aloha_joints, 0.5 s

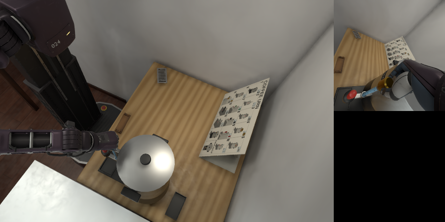R joints 106 61 -132 109 104 -26 -24, 457 -192 333, 0 0 -100, 53 85 0, 13, tips 13 22 104, 12 58 105, 5 36 55, -8 34 50, -17 33 45. Torso joints 860. Base. Camera 748 -351 1152, -21 42 -88, 85 53 5
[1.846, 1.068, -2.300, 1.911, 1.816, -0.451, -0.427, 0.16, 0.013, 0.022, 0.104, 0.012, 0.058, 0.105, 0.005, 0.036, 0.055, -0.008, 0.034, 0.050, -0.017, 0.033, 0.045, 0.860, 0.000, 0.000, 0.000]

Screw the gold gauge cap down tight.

[1.728, 1.123, -2.134, 2.152, 0.803, -0.744, 1.020, 0.00, 0.015, 0.040, 0.099, 0.015, 0.039, 0.099, 0.005, 0.037, 0.053, -0.008, 0.034, 0.048, -0.018, 0.034, 0.043, 0.855, 0.000, 0.000, 0.000]
